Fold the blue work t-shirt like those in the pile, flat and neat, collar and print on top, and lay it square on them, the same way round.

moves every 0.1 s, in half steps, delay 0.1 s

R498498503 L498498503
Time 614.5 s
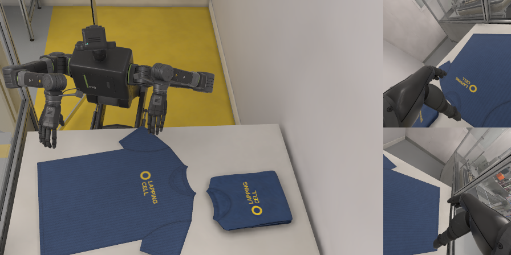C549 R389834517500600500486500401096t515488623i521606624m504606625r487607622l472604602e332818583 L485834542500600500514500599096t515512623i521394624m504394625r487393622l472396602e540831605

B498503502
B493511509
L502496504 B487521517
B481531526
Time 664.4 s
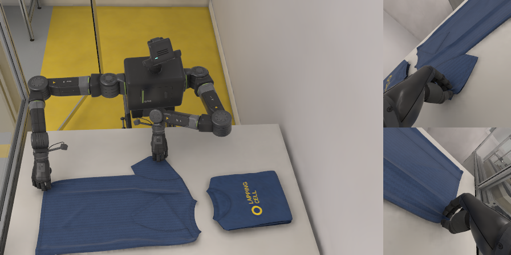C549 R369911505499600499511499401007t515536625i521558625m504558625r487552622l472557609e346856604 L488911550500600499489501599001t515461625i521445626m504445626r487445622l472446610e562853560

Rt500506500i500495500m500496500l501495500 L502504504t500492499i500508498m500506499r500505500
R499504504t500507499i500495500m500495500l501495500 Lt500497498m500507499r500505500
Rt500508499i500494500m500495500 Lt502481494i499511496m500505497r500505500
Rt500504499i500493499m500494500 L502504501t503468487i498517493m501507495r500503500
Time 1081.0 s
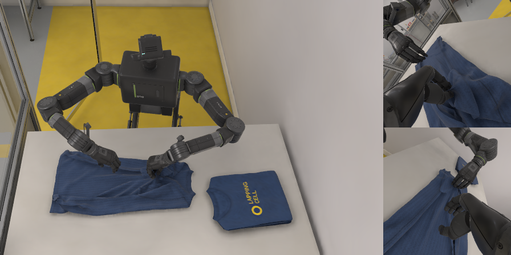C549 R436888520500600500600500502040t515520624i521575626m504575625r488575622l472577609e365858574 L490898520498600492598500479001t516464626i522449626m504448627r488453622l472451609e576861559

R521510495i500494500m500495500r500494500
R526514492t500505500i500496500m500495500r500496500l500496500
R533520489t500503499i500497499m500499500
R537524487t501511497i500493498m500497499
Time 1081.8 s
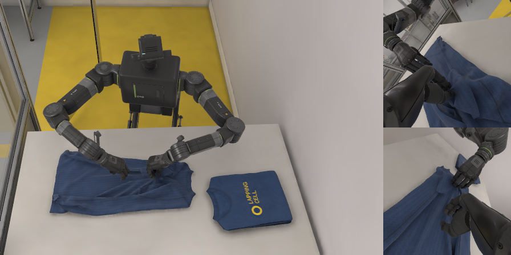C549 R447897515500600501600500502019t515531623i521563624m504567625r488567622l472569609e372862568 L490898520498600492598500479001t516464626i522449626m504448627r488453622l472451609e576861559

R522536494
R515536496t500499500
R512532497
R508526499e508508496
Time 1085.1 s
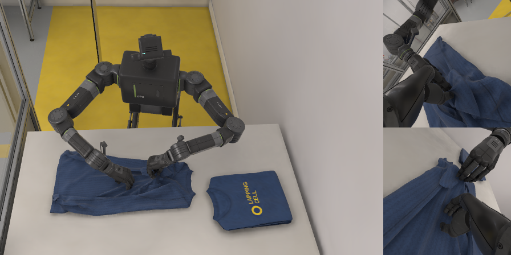C549 R452911513500600500600500502025t515527624i521567625m504567625r488567622l472569609e377869566 L490898520498600492598500479002t515466626i521450625m504448627r488453622l472451609e576861559

L508494503t500487497
Ri500501501 L509494504t500488497i499505498
L510494503
L512494504
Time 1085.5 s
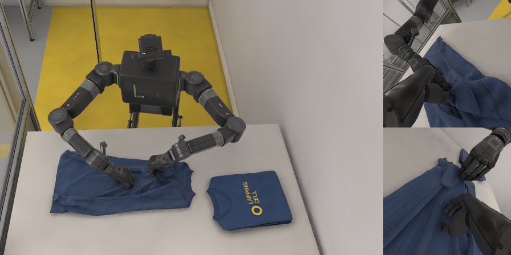C549 R452911513500600500600500502025t515527624i521566625m504567625r488567622l472569609e377869566 L491898520498600492598500479002t515466626i521450625m503448627r488453622l472451609e577861560

L512494504
L510494503
L510494503t501489497
L510494503
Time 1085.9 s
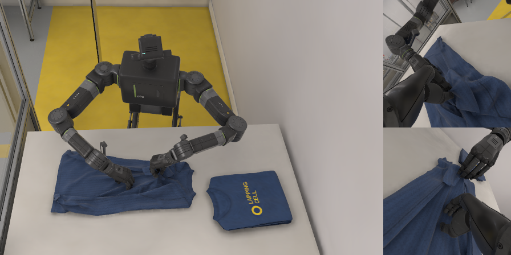C549 R452911513500600500600500502025t515527624i521567626m504567625r488567622l472569609e377869566 L493897520498600491598500479002t515466626i521451625m503448627r488453622l472451609e579861561

Rt499500500m499500500 L512494504
L511494505
Ri501501500 L511494505
L512494504
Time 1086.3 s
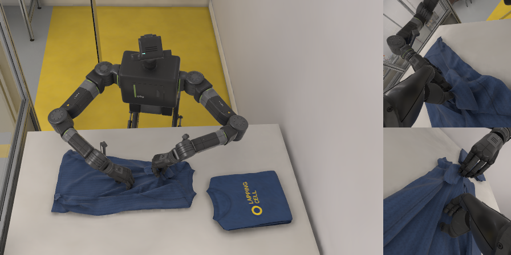C549 R453911513500600500600500502025t515527624i521567626m503567625r488567622l472569609e377869566 L495896521498600491598500479002t515466626i521451625m503448627r488453622l472451609e580860562

L512494504
Rm501500500 L512494504500498500500m501504498
Rt500499501 L508496503
Ri500500499
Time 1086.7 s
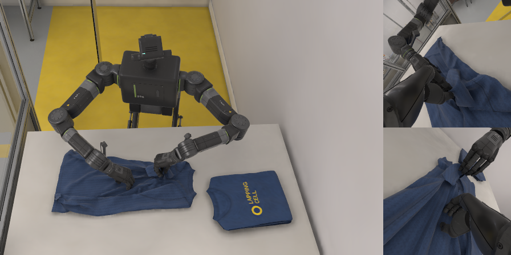C549 R453911513500600500600500502025t515527624i522567626m504567625r488567622l472569609e377869566 L498895521498600491598500480000t515466626i521451625m504450626r488453622l472451609e582860563

hold
Rt500498500i499500500
hold
Rt500497500 L499496502t501488497
Ri500499500 L499492502t502478493i499509496m500506497e501490498
L499486504t503467486i498515493m501509495
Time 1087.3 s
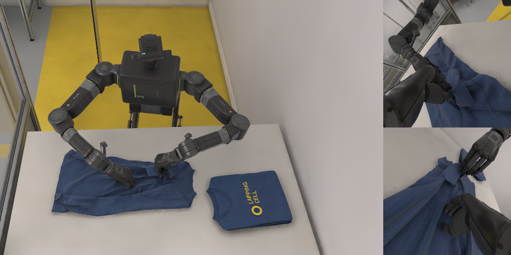C549 R453911513500600500600500502024t515527624i521567625m504567625r488567622l472569609e377869566 L498895521498600492598500480000t515466626i521451625m504450626r488453622l472451609e582860563

L500480507t505459480i498520490m501511493
Rt500497501 L500474510m501511494
L501468513i496520490
L500464517i497521490
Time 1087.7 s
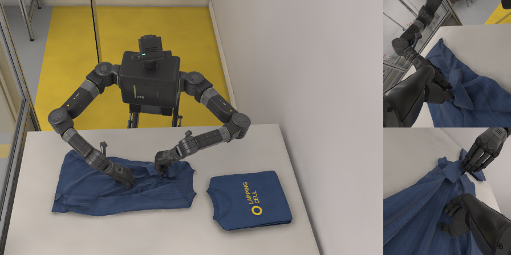C549 R453911513500600500600500502025t515527624i521567625m504567625r488567622l472569609e377869566 L498892522498600492598500480000t515463626i521450626m502451625r488453622l472451609e583858563

L499458522500502497500
L501454526
L499452532500502500500
Ri500500501m499501501 L499450536
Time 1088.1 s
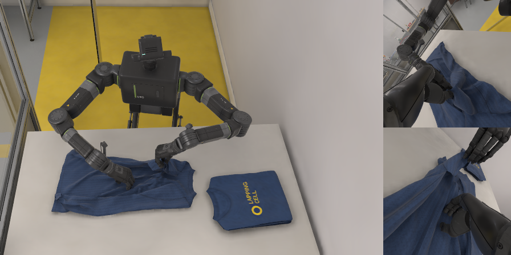C549 R453911513500600500600500502024t515527624i521567625m504567625r488567622l472569609e377869566 L498883527499600491598499479000t515463626i521450625m502451625r488453622l472451609e583855564

L496450539500502500500
L496450544500504500500e505474506
L493454547e505476506
Rm500501500 L492458551e504476508
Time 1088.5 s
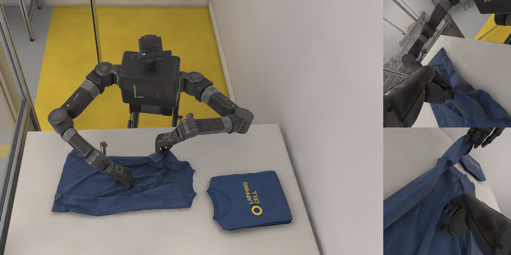C549 R453911513500600500600500502025t515527625i521566626m503567626r488567622l472569609e377869566 L498874534498600491597500478000t515463626i521450625m502451625r488453622l472451609e585851565

L491468553501504498500
Ri500501499 L493478554
Rm501501500 L493488554502504501500
Rt501497500 L492494556502506501500
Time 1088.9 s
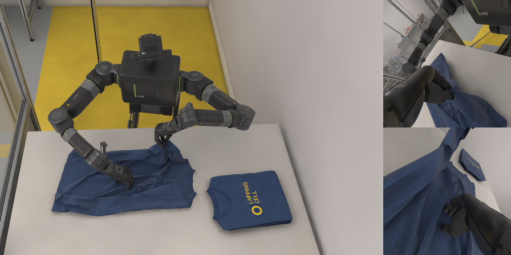C549 R452911513500600500600500501025t515527625i521567625m504567625r488567622l472569609e377869566 L497868545499600491597499476000t515463626i521450625m502451625r488453622l472451609e586847567

L493498554500506500500
L494498553500506500500
L494498545500504500500
Rt500501500r500497500l500497500 L494498543500504500500e504492505
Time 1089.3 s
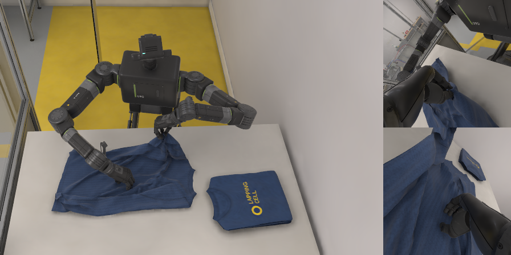C549 R452911513500600500600500501025t515527624i521567625m504567625r488567622l472569609e377869566 L495868555498600491596500472000t515463626i521450625m502451625r488453622l472451609e588847569

Rt500506499i500498500m500499500r500495500l500495500 L496498536500504500500e505492506
Rt501510498i500496500m500498500 L497498532
Ri500496499 L497498525502502501500
Rt500504500m500498500r500498500l500498500 L496498519
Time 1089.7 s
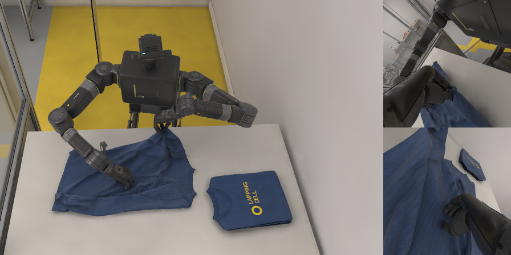C549 R452911513500600500600500502017t516533623i521565625m504565625r488563622l472565609e377869566 L495868562498600491595500470000t515463626i521450625m502451625r488453622l472451609e589846570

Rt500499500i500499500 L497498510500502500500
R499504502t499497501i500501501r500498500l500498500 L498498506
hold
Rt499497501
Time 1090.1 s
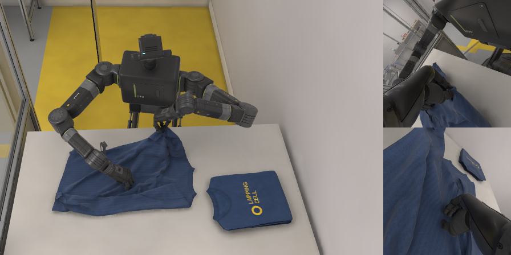C549 R453911513500600500600500502015t516534623i521563625m504564624r488561622l472563609e377869566 L494868564497600492595500469000t515463626i521450625m502451625r488453622l472451609e589846570

Rr500499500l500499500
hold
Rt500497501
hold
Rr500501500l500502500 L499500502
R496502502500498500500t500496501i500502501m500501501r500504500l500504500 L498504503
R496496502499498502500m500502501r500506500l501506500 L496508505500502500500
R499488502497498500500t500495501 L496510505
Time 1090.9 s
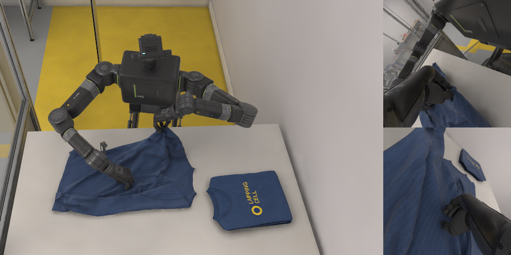C549 R452911513500600500600500502017t515532624i521564625m504564625r488562622l472564609e377869566 L494869564497600492595500469000t515463626i521450625m502451625r488453622l472451609e589846570

R503474502497498500500t499496500i500502500 L495512506500502500500
R509460501496498499500t500498500i500501500l500501500 L496516509500502500500
R516456499493496500500 L495518511
R522462496493494500500t500501500 L493520510500504500500
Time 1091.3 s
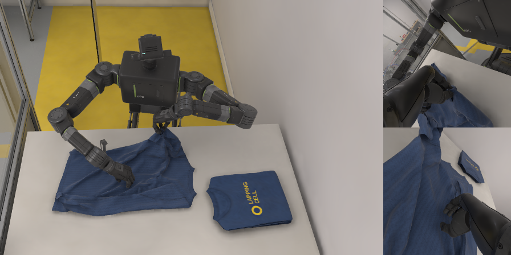C549 R453906513500600498600500504023t515527624i521566626m504566625r488566622l473568609e377867566 L493872565497600492595500468000t515463626i521450625m502451625r488453622l472451609e589847570

R535472496491490499500 L494518508
R546482494491488499500 L496514505
R557488492491488499500 L498506503
R563490491490488500500
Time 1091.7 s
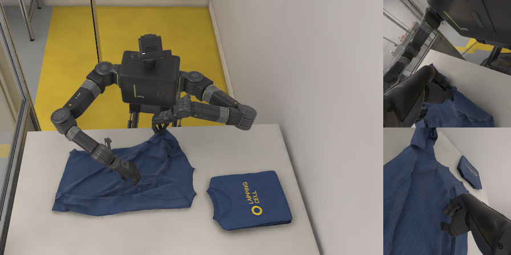C549 R461901511501600492599500510022t515528624i521566626m504566625r488566622l473568609e381865563 L493875566497600492594500466000t515463626i521450625m502451625r488453622l472451609e589849569

R566492491488488499500e549490476
R563494491490488497500
R555496493491490499500
R544498494491490499500
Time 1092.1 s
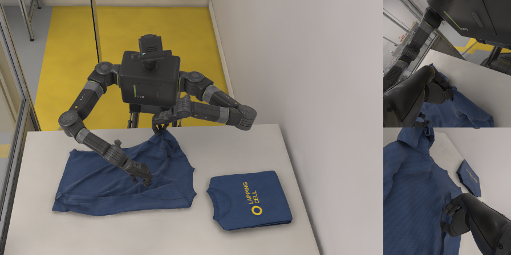C549 R474900509503599486598500519022t515528624i521566626m504566625r488566622l473568609e391864558 L493876566497600492594500466000t515463626i521450625m502451625r488453622l472451609e589849569

R534506495494492498500
R522514496498494499500
R517518497
R511520498500498500500
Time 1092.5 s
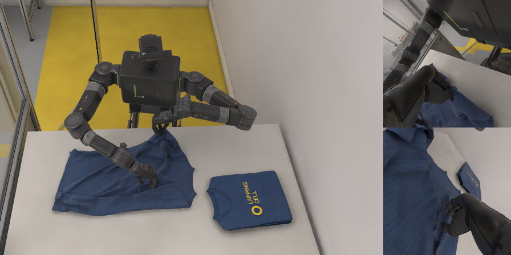C549 R481902507504598483597500523022t515528624i521566626m504566625r488566622l473568609e398864556 L493876566497600492594500466000t515463626i521450625m502451625r488453622l472451609e589849569

R509516501
R504510501500498500500
hold
R499500502
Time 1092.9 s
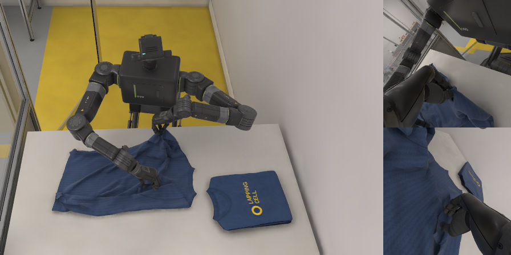C549 R482905507504599483597500525022t515528624i521566626m504566625r488566622l473568609e400866556 L493876566497600492594500466000t515463626i521450625m502451625r488453622l472451609e588849569

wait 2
R499498502498500499500
R498502499497502498500
R500506497494502498500
R500510497494504498500
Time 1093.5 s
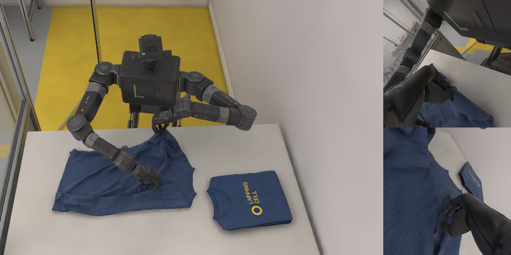C549 R483906507504598482597500525022t515528624i521566626m504566625r488566622l473568609e400867556 L493876566497600492594500466000t515463626i521450625m502451625r488453622l472451609e589849569

R500510497494504498500
R500510497494504498500
R500506497494502498500
R500504497496502499500
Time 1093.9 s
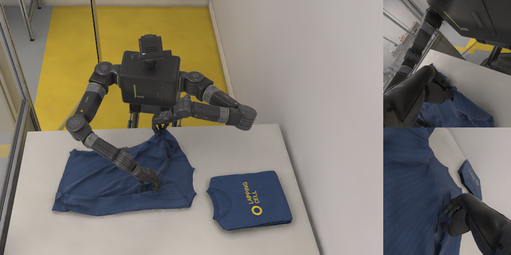C549 R483908505505597478598500522022t515528624i521566626m504566625r488566622l473568609e399868557 L493876566497600492594500466000t515463626i521450625m502451625r488453622l472451609e589849569

R500502497
hold
R499500502498500499500
hold
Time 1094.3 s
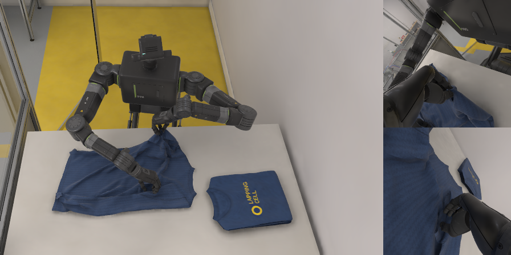C549 R483909505505597476598500521022t515528624i521566626m504566625r488566622l473568609e399869557 L493876566497600492594500466000t515463626i521450625m502451625r488453622l472451609e589849569

hold
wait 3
R499500502
R499502502
R499502502
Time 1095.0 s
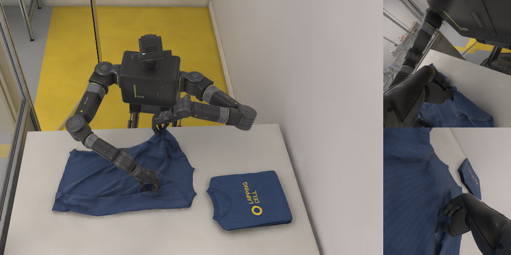C549 R483909505505597476598500521022t515528624i521566626m504566625r488566622l473568609e398869557 L493876566497600492594500466000t515463626i521450625m502451625r488453622l472451609e589849569

R499502502
R499502502
R497502500
R498502499
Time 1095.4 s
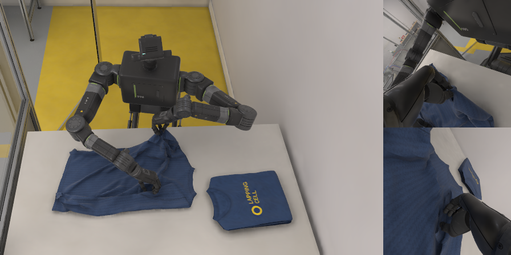C549 R483910504505597476598500521022t515528624i521566626m504566625r488566622l473568609e398870557 L493876566497600492594500466000t515463626i521450625m502451625r488453622l472451609e589849569

R500502500
R499502502m499499500
hold
hold
hold
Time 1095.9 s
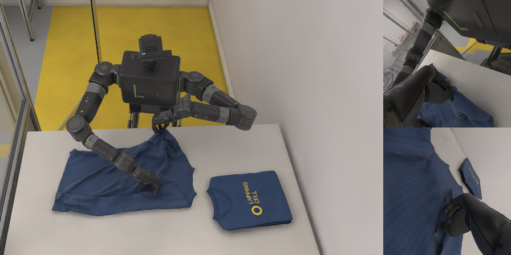C549 R483910504506597476598500521022t515528624i521565625m503565625r488566622l473568609e399870557 L493876566497600492594500466000t515463626i521450625m502451625r488453622l472451609e589849569

Rt500505500i500495500m501495500r500494500l500495500
hold
Rt500505500i500494500m500494500r500494499l500495500
Rt500505500i500494500m500495500r500494499l500495500
Rt500505500i500494500m500494500r500494500l500495500
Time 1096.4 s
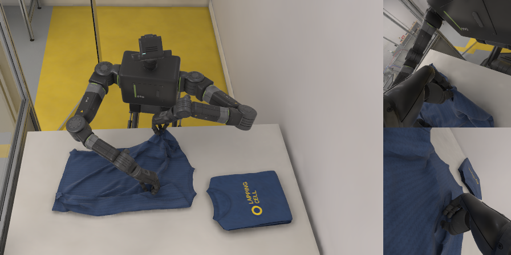C549 R483910504506597476598500521012t515533625i521560626m504559626r488559622l473562609e399870557 L493876566497600492594500466000t515463626i521450625m502451625r488453622l472451609e589849569

R497502500t500505500i500493500m500494500l500495500
Rt500505500i500493500m500494500r500495500l500495500
Rt500505500i500492499m500494500r500494500l500495500
R496502502t500506500i500492498m500494500l500495500
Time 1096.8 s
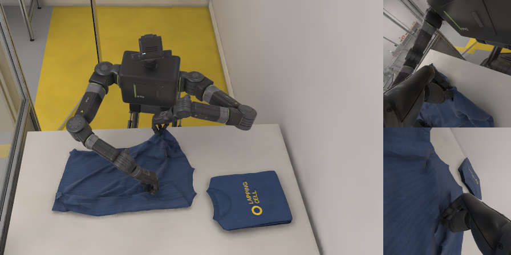C549 R483910504506597476598499521000t515538625i521554626m504552626r488553622l472556609e399870557 L493876566497600492594500466000t515463626i521450625m502451625r488453622l472451609e589849569

Rt500507499m500495499r500495500l500495500
Rt500508499i500497499l500495500
Rt501509497i499495498m500497498
Rt503522491i498488495m501494497
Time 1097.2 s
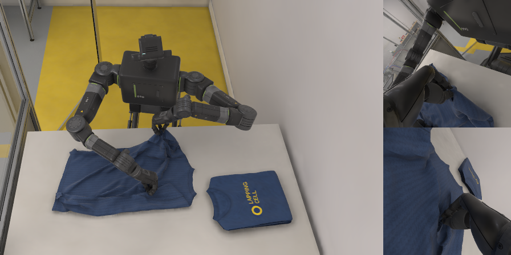C549 R483911504506597476598500521000t514541626i521550626m504548626r487547622l472550609e399870557 L493876566497600492594500466000t515463626i521450625m502451625r488453622l472451609e589849569

Rt505532483i498482491m501491495
Rt506533482i498481491m501490495
R499500502
R499502502
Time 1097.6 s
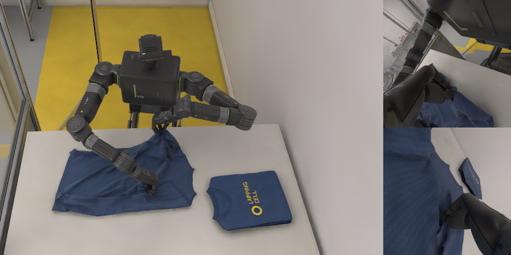C549 R483911504505597476598500521000t513547623i521546624m504548626r488547622l472548609e399870557 L493876566497600492594500466000t515463626i521450625m502451625r488453622l472451609e589849569

Ri497484492
hold
hold
R498500503
hold
R498502503
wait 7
R499498502
R499494502
R499488504502500501500
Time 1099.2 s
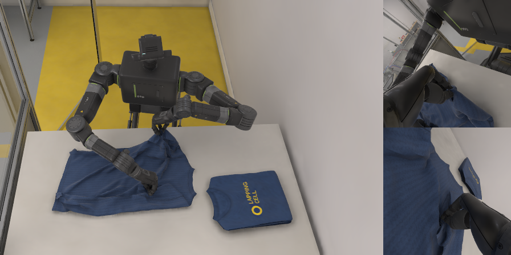C549 R483911504506597476598500521000t514547623i522546624m506549626r488547622l472548609e399870557 L493876566497600492594500466000t515463626i521450625m502451625r488453622l472451609e589849569

R498482506
R500478507
R499476509
R499474512
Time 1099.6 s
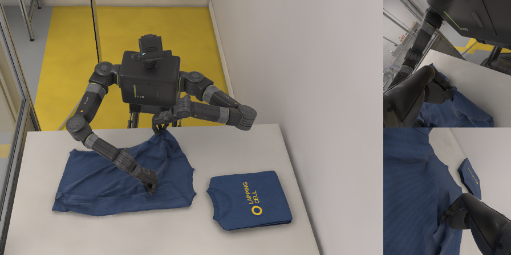C549 R483908505505597476598500521000t514547623i522546624m506549627r488547622l472548609e399869557 L493876566497600492594500466000t515463626i521450625m502451625r488453622l472451609e589849569

R498474513
R498478516
R497482518t501496502i499503501m498500499r500502500l500501500
R498486516t501495501i500505501m498502499r500504500l500504500
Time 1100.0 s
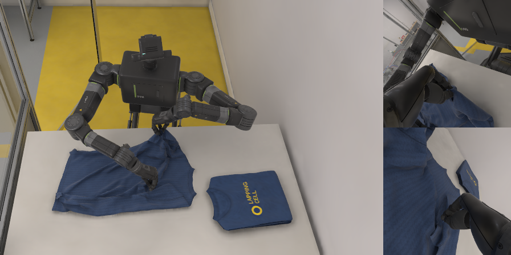C549 R483904507505597476598500521000t514547623i522546624m506549627r488547622l472548609e397867557 L493876566497600492594500466000t515463626i521450625m502451625r488453622l472451609e589849569

R499488512t501495501i500504501m498502499
Rt501500499i500499500m499500499
R499496504i500499500
Rt501499500
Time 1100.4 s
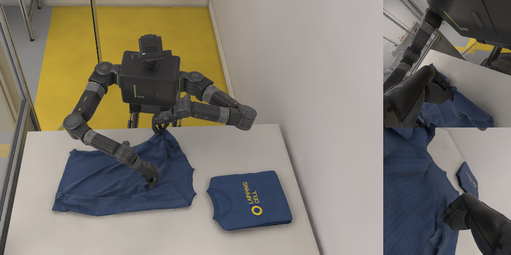C549 R483902509505597476598500521000t513546623i522550625m503551626r488550622l472552609e396866557 L493876566497600492594500466000t515463626i521450625m502451625r488453622l472451609e589849569

Rt501499500
Ri501500500
Rm500501500
R497498500502498501500t500497500i501503501m499503501r500503500l500503500
R498498499503496500500t500486501i501512502m498513502r499511501l499509501
R499496494503490500500t500475502i502521502m498522503r500516500l500518501
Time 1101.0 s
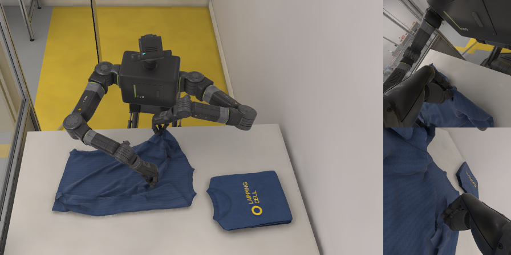C549 R483902509505597477598500521000t513546622i523550626m503552626r488551622l472553609e396866557 L493876566497600492594500466000t515463626i521450625m502451625r488453622l472451609e589849569

R497498490506486499500t500476501i501521501m500518500r500517500l501519500
R498498489507482500500t501485500i499516499m502512499l501513499
R498500489508480499500i498509499m502505498r500509500l501507499
R498500489508480499500t501498500i498502498
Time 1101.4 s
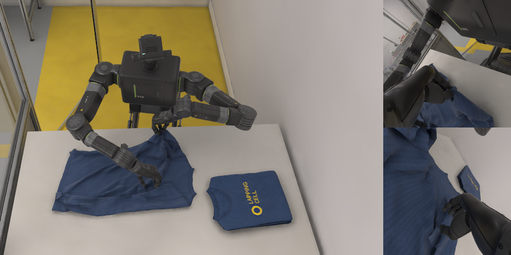C549 R483902507507598481595499530038t513520624i524573628m502573627r487570622l472573610e400866556 L493876566497600492594500466000t515463626i521450625m502451625r488453622l472451609e589849569

R497502493507480500500l500502500
R498504496506484499500t501500501i499499499
R498506496504490501500m501499500
R498514496t501501500m501499499
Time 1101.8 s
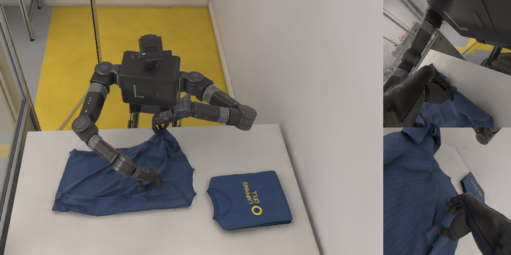C549 R483903506510599487591497542042t514518624i522575626m503576626r487575622l472577609e407866555 L493876566497600492594500466000t515463626i521450625m502451625r488453622l472451609e588849569

R498518499502496501500t501501500
R499520502
R499518502
R499514502
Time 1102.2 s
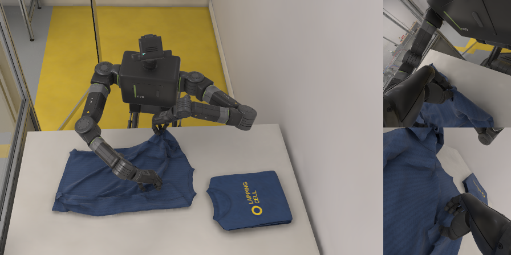C549 R483906505509599489589496545041t515519624i522575626m504574625r487575622l472577609e410867554 L493876566497600492594500466000t515463626i521450625m502451625r488453622l472451609e589849569

R497510500500498500500
R497506500
R499502502
hold
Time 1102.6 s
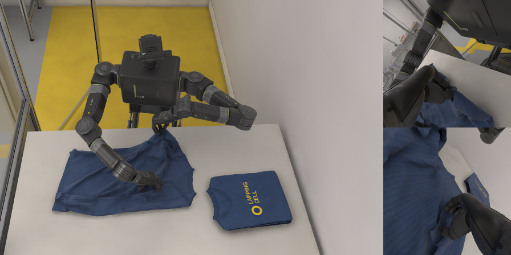C549 R483909505510599490589496546041t515519624i522575626m504574625r487575622l472577609e410869555 L493876566497600492594500466000t515463626i521450625m502451625r488453622l472451609e589849569

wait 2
R499498502
R499500502
R499502502
R499504502
R499504502
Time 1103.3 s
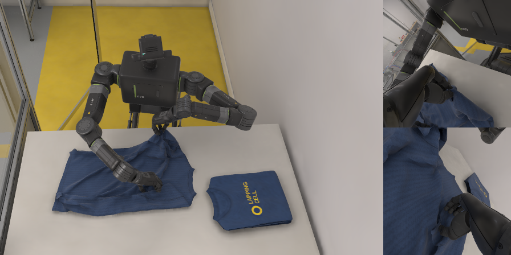C549 R483910505510599490589496546041t515519624i522575626m504574625r487575622l472577609e411869555 L493876566497600492594500466000t515463626i521450625m502451625r488453622l472451609e589849569

R499504502
R499504502
R499504502
Ri499499499
